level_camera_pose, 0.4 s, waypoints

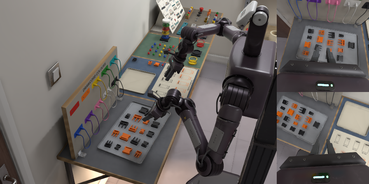R 160 1076 1478, -44 90 -4, -9 0 100, 24. L 36 1112 1186, -58 79 21, 34 0 94, 24. Base. Camera 1276, 0 63 78, 100 0 0
R540769620456590496491500600024 L509778546442579521534500594024 B500500500

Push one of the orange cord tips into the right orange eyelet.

L509778547 B497379499
